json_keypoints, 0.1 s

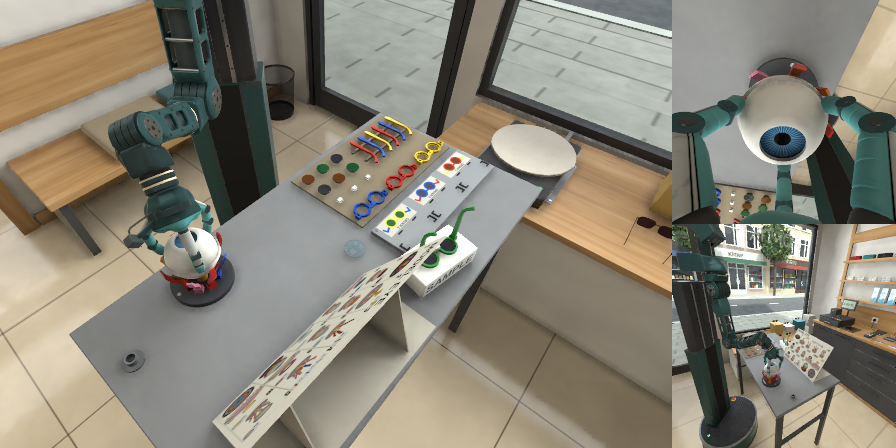R 429 -16 120, 0 0 -100, -87 -50 0, 96, tips 0 -57 152, 48 28 152, -49 28 153. Base. Camera 941 240 759, -65 5 -75, 7 100 1
{"arm": {"points": [428.6, -16.5, 239.9, 479.1, 12.7, 120.1, 378.5, -45.6, 119.8], "thumb": [0.0, -57.4, 152.4], "index": [47.9, 27.6, 152.4], "middle": [-49.1, 28.3, 152.6]}, "base": [0.0, 0.0, 0.000]}

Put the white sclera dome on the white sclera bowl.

{"arm": {"points": [428.5, -16.6, 241.3, 480.9, 13.7, 121.5, 376.9, -46.5, 121.1], "thumb": [0.0, -59.8, 152.4], "index": [49.8, 28.6, 152.4], "middle": [-51.0, 29.3, 152.6]}}
